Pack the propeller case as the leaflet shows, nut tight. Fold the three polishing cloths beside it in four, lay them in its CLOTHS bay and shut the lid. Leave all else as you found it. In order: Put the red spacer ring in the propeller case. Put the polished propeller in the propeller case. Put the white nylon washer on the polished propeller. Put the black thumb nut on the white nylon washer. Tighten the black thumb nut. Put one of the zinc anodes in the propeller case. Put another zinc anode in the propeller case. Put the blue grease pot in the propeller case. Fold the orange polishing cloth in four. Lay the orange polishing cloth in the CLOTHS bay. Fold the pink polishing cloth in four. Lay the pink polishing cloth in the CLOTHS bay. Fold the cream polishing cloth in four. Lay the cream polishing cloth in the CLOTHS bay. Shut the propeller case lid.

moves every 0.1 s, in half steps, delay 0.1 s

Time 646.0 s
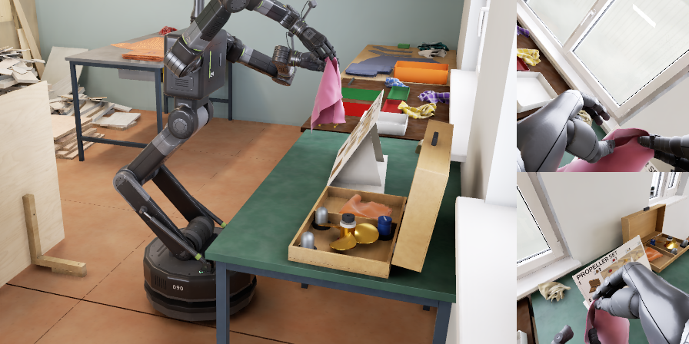C521 R571597805563574522533500405000t515543625i524552626m506552626r490543556l478542551e478539767 L574607820556514418417501444029t515475624i524431625m506431625r490460566l479461559e532636913

hold
hold
hold
hold
hold
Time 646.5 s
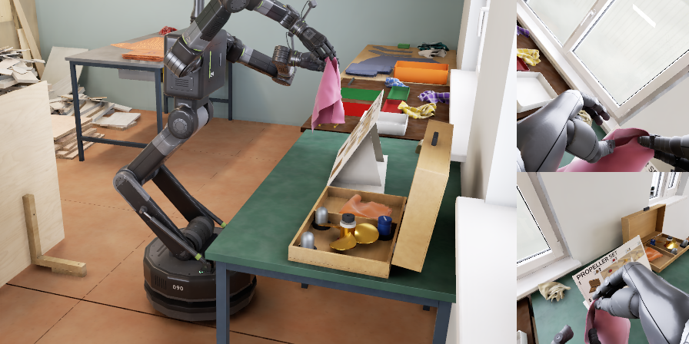C521 R571597805563574522533500405000t515543625i524552626m506552626r490543556l478542551e478539767 L574607820556514418417501444029t515475624i524431625m506431625r490460566l479461559e532636913

hold
hold
L496492500504500505500t500498500i500502500m500501500
L493488498507502508500t500496500
L490482497515502511500t501492498i499504499m500504499r500500498l500500498
L490482497520500512500t500496500i500505500m500504500r500500501l500501500
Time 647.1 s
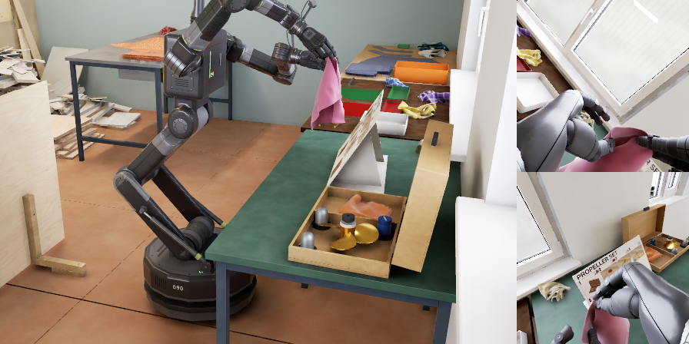C521 R571597806563574522533500405000t515543625i524552626m506552626r490543556l478542551e478539767 L574606820555518418417499444026t515473624i524432625m506432625r490460566l479461559e533635913

L492480497520500512500t500501500i500501500m500502500r500500501
L494482496518500512500t500499500i500501500r500500501l500500501
L495484498518500512500t500501500i500502500m500501500
L492486497515500511500t500497500i500505500m500504500
L492492497509500507500t500498501
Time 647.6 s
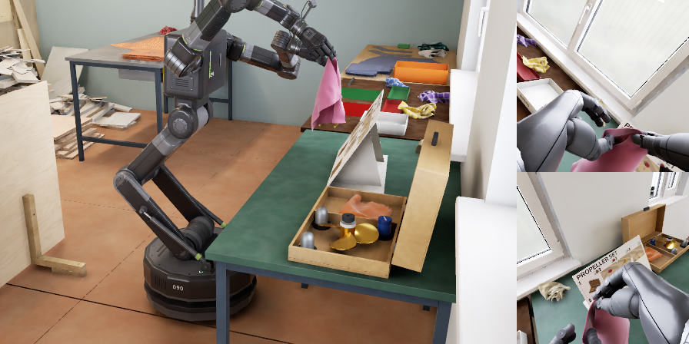C521 R571597805563574522533500405000t515543625i524552626m506552626r490543556l478542551e478539767 L572603819552537423417500444019t515470624i524436625m506435625r490460566l478461559e537628908

L492494497t500497501i500504500m500505500
Lt500497500i500502500
Lt500496499i500503500r500500499
Lt500498500i500501500r499500500
Lt500496499i500502499m500502499r500500499
Lt500500501i500499500m500500501r500500501
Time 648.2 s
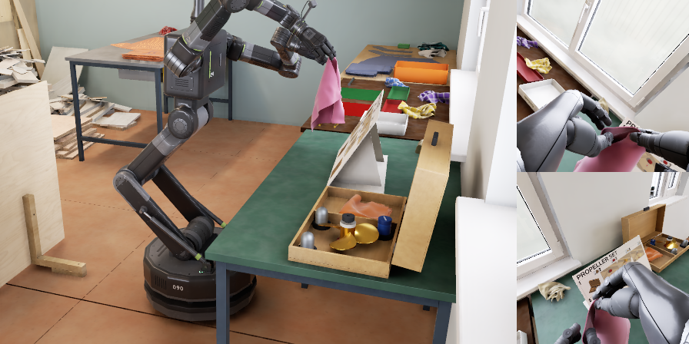C521 R571597805563574522533500405000t515543625i524552626m506552626r490543556l478542551e478539767 L572603819551540424417499444009t515465624i524442625m506440625r490460566l478461559e538625906

Lm500500501
Lm500499501
Lt500501500
hold
hold
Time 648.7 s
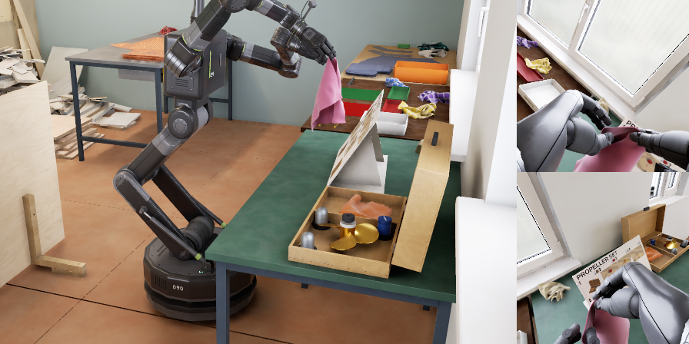C521 R571597805563574522533500405000t515543625i524552626m506552626r490543556l478542551e478539767 L572603819551540424417499444009t515466625i524441625m506440626r490460567l478461559e538626906

L495498498t500496500i500503500m500504500
L494500496t500494500i500505500m500506500e502494499
Li500505500
Lt500494500i500505500m500506500
L497498499t500494500i500505500m500506500
Lt500493499i500506499m500507499
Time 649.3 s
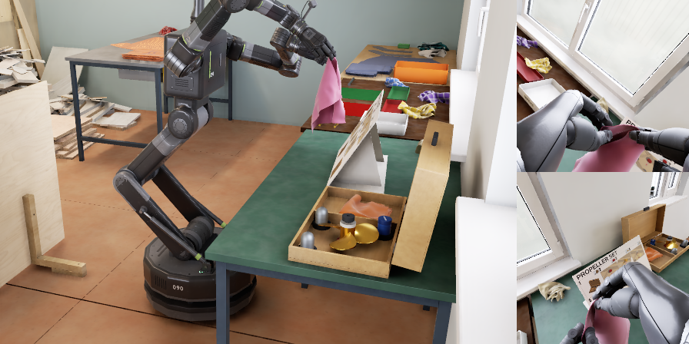C521 R571597805563574522533500405000t515543625i524552626m506552626r490543556l478542551e478539767 L571603818551540424417499444000t515461625i524446626m506446626r490460567l478461559e538625906

Lt500495499i499507498
Lt500488496m499507496r500500499
Lt501480493i497509497m499510494r500500497l501500497
Lt502474489i496511495m498513492
Lr500500497
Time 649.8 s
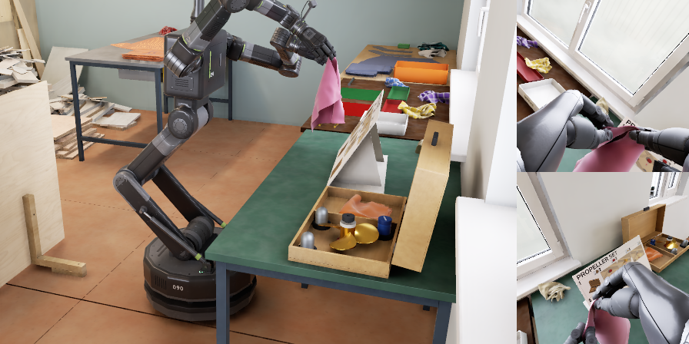C521 R571597805563574522533500405000t515543625i525552626m506552626r490543556l478542551e478539767 L571603818551540424417499444000t515461626i524448626m507448627r490460565l479461558e538625906

Lr500500497l501499497
Li497512495r500500497
Lt501478491m502507496r500500497
Lr500500497l500500498
Ll500500498
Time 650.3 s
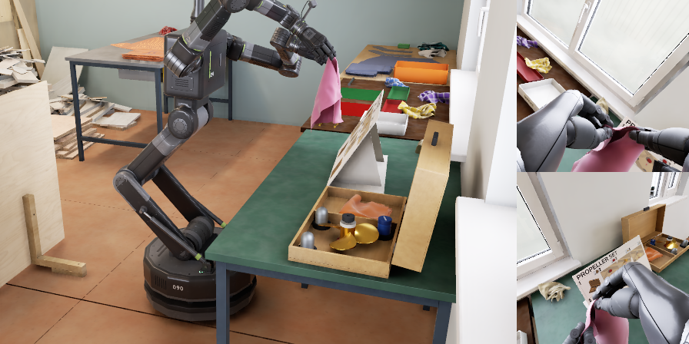C521 R571597805563574522533500405000t515543625i524552626m506552626r490543556l478542551e478539767 L571603818551540424417499444000t517458625i525447626m506453624r490460561l479460554e538625906

Lr500499497l500500498
Ll500499498
hold
Lr500499499
Ll500499499
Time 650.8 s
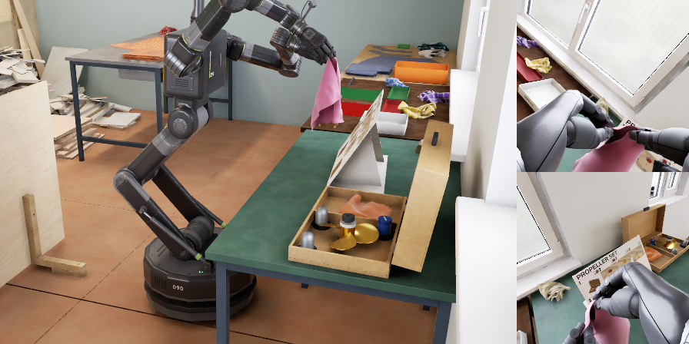C521 R571597805563574522533500405000t515543625i524552626m506552626r490543556l478542551e478539767 L571603818551540424417499444000t518458625i525447626m508453624r490459557l479459551e538625906

Lr499499499
Lr499499499
hold
Lr500498499
hold
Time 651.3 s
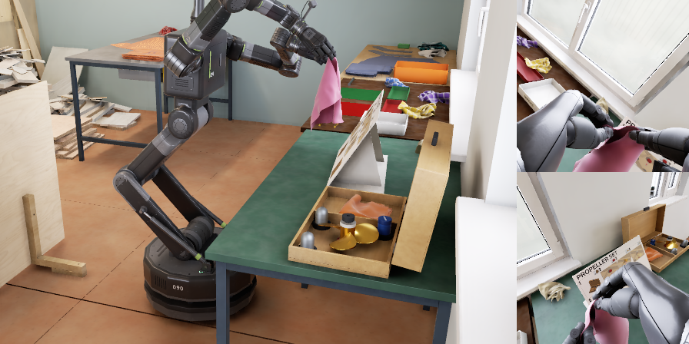C521 R571597805563574522533500405000t515543625i525552626m506552626r490543556l478542551e478539767 L571603818551540424417499444000t518458625i525447626m508453624r490458556l478458551e538625906

hold
hold
hold
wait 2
R496498500500494500500e503508480 L496496501503506501500
R491496499500486500500e501514463 L494492502504510500500
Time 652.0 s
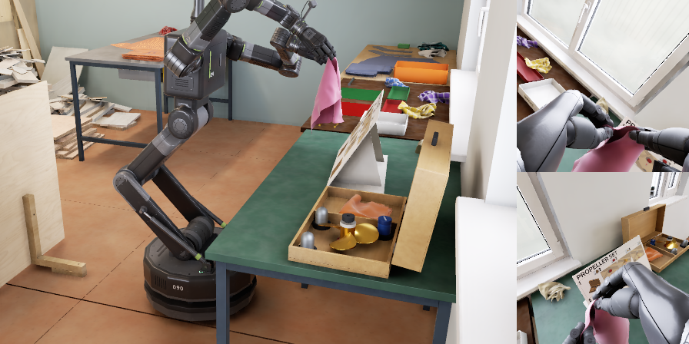C521 R571597806563574522533500406000t515543625i525552626m506552626r490543556l478542551e478539767 L571603818551540424417499444000t518458625i525447626m507453624r490457556l478458551e538625906

R490496497501478497500e496520446 L493490505507516502500
R488496498501474497500e489518446 L493490503508520503500
R488494498501472497500 L493488505508524503500
R487494501501470497500 L493486505508524503500
R487496501501470497500 L494488507510524503500
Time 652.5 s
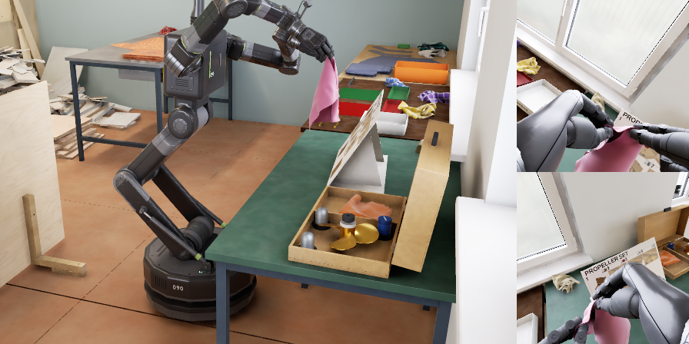C521 R569596806559573535551500414000t515543625i525552626m506552626r490543556l478542551e477543756 L570601819537546419409500458000t518458625i525447626m507453624r490457556l478458551e538623911

R489496500502470499500 L495488504510524503500
R489496500502470499500 L493488505508524503500
R489494500501472497500 L493488505508524503500
R488494498501472497500e482514464 L493488505509524501500
R488494498502472499500e482514466 L494486502509526501500
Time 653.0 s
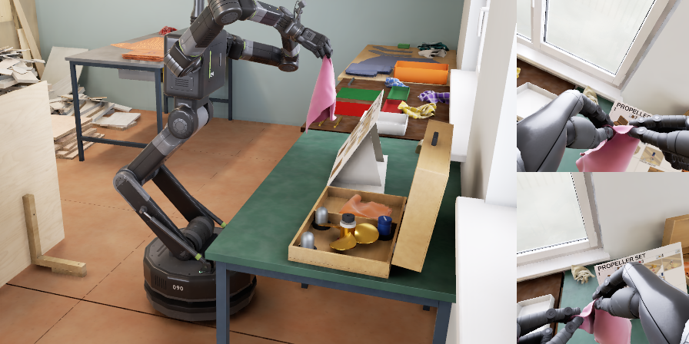C521 R566595807549572549571500430000t515543625i524552626m506552626r490543556l478542551e472547745 L568599820519553417402500478000t518458625i525447626m507453624r490457556l478458551e537620918

R488494498502472499500e483516468 L494486500509528501500
R488494498502472499500 L496486500508528499500
R488494498502472499500 L496488500510526498500
R488494498502472499500 L496486500510526498500
R488494498502472499500 L494486500511528500500
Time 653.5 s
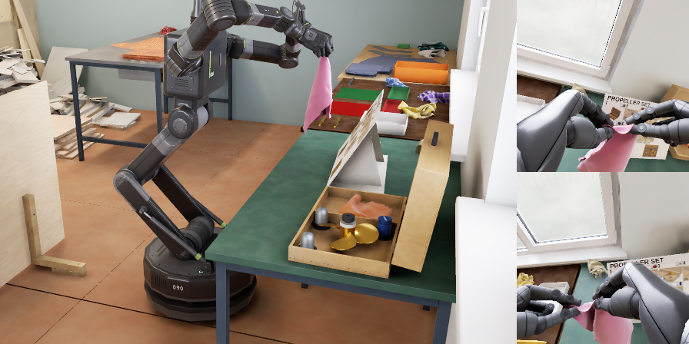C521 R564594807536571561586500449000t515543625i525552626m506552626r490543556l478542551e468552737 L566597820500560420400501501000t518458625i525447626m507453624r490457556l478458551e536617922

R489494500500474500500 L494488500509528501500
R491494499500476500500 L496488501509526501500
R491496499502478499500 L496490501508522499500
R493494498502480499500 L496490500506518500500
R494496500499486498500 L496492500504514499500
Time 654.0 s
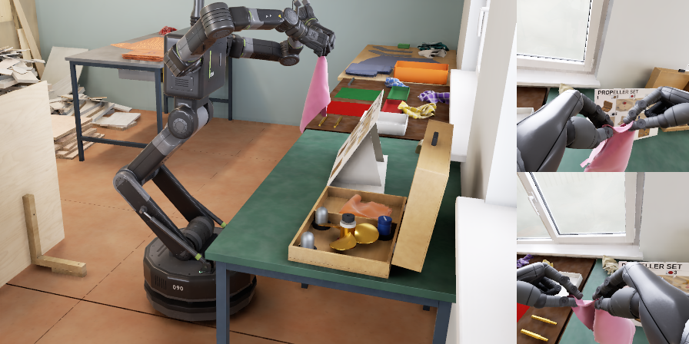C521 R561594807522571567595500468000t514543625i524552626m506552626r490543556l478542551e467558731 L565595821483566427403500523000t518458625i525447626m507453624r490457556l478458551e537614922

L496494500
R496498501500498500500
R496498501
hold
hold
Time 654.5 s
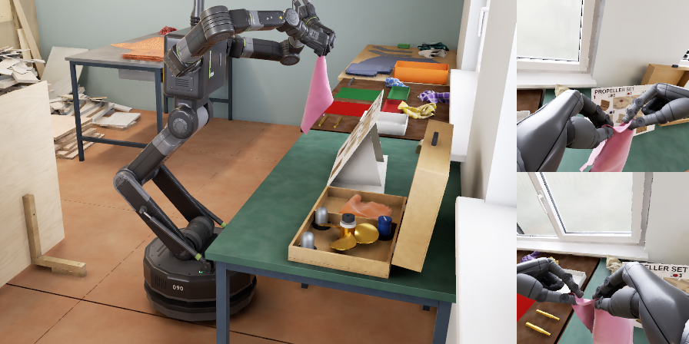C521 R561593807519571568596500473000t514543625i524552626m506552626r490543556l478542551e467560729 L564594821480567428404500527000t518458625i525447626m507453624r490457556l478458551e537613921

hold
hold
L499498503
hold
hold
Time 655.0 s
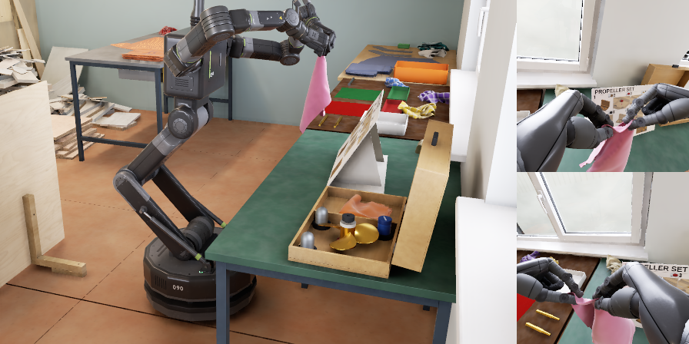C521 R561593807519571568596500473000t514543625i524552626m506552626r490543556l478542551e467560729 L565594821480567428404500527000t518458625i525447626m507453624r490457556l478458551e537613921

hold
hold
hold
hold
hold
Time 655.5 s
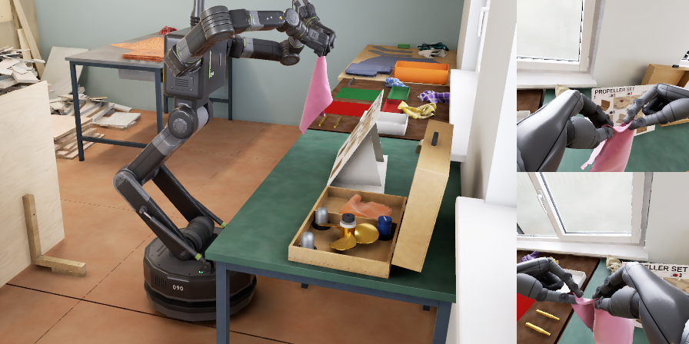C521 R561593807519571568596500473000t514543625i524552626m506552626r490543556l478542551e467560729 L565594821480567428404500527000t518458625i525447626m507453624r490457556l478458551e537613921

hold
hold
Rt502516495i498492497m499492496
Rt501513496i498493498m499493497
Rt501512496i498494498m500494497
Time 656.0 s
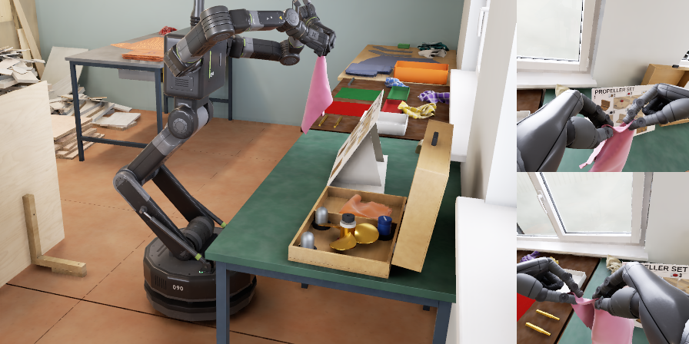C521 R561593807519571568596500473000t514543625i525552626m506552626r490543556l478542551e467560729 L565594821480567428404500527000t518458625i525447626m507453624r490457556l478458551e537613921

Rt501511497i498495498m500494497r500500501l501499501
R497498497t501510497r500499502
R494498491t501509497r500499503l501499502e493496498
R492498486m500495498l500499502 Le501492502
R493498483i498496499r500499502l500499502
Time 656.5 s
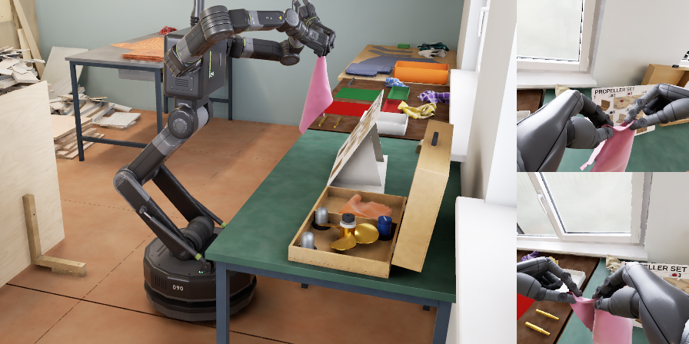C521 R560593806519571568596500473000t514543626i525552626m506553626r490542558l479541553e467560729 L565594821480567428404500527000t518458625i525447626m507453624r490457556l478458551e537613921

R493498481t501508498r500499502l500499502
R492498480i499496499
R492498480r500500502
R492498480l501500501
R493498477
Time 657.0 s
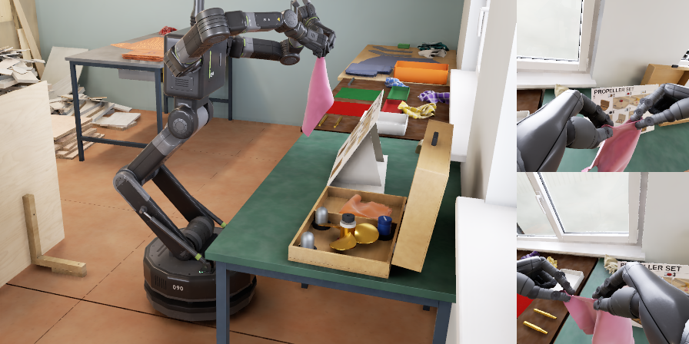C521 R559593801519571568596500473000t516542626i525554627m507552627r490541561l478540555e464561726 L564594820480567428404500528000t518458625i525447626m507453624r490457556l478458551e537613921

R492500475m499496498 L500498504
R492500475l500500501
R492500473
R492498475
R492498475
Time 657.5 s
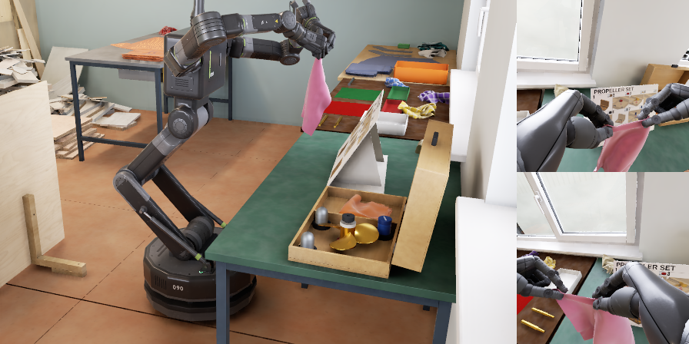C521 R558594797519571568596500473000t517542626i526554627m506552626r490541562l479540556e461564723 L564594820480567428404500528000t518458625i525447626m507453624r490457556l478458551e537613921

R492498475
R492498475
R493498477
R494498479
R495498481
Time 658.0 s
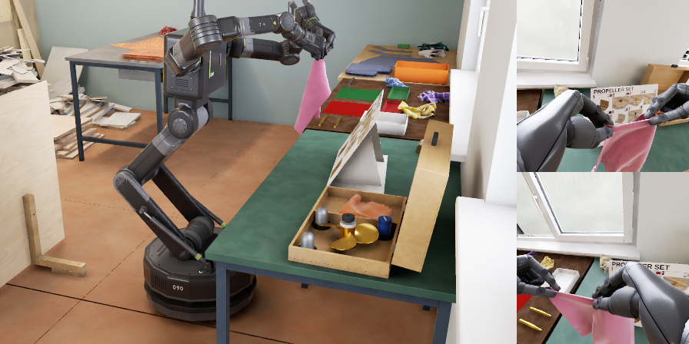C521 R556594792519570568596500473000t518542626i526554627m506552627r490541562l479540556e458566721 L564594820480567428404500528000t518458625i525447626m507453624r490457556l478458551e537613921

R496498484
hold
R498498494
R498498494
hold
